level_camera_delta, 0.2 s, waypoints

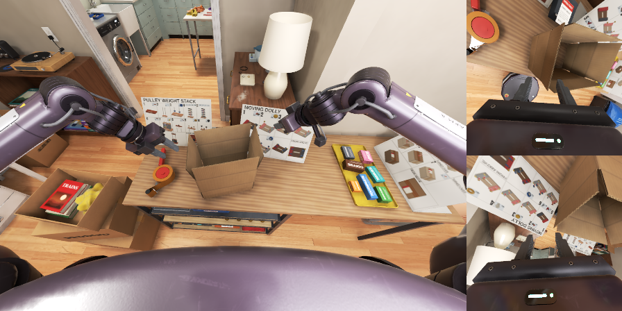R 184 398 440, -21 76 61, -82 20 -53, 45. L -233 447 339, 39 90 18, 88 -42 21, 50. Base. Head 0 54. Camera 812, 0 81 58, 100 0 0

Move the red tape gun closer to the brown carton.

R509509505486534517500 L500500500 B500500500 E499500
